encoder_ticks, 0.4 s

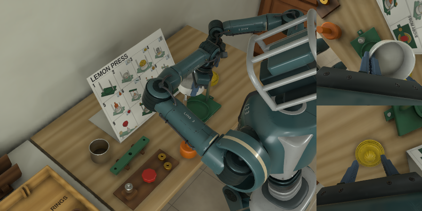R joints 104 54 -113 95 -83 78 -131, 484 -305 940, 0 0 -100, 19 98 0, 60. L joints 104 1 -94 92 -84 94 -43, 399 -54 1021, 14 14 -98, 73 -69 0, 4. Torso joints 393. Base. Camera -165 810 2033, 45 -52 -73, -75 -66 1
3229,2668,767,3128,1104,2940,561,60,3229,2064,981,3099,1091,3120,1554,4,393,0,0,2048

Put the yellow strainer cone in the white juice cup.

3229,2668,767,3129,1104,2940,561,60,3151,2051,907,3179,1010,3046,1638,0,393,0,0,2048
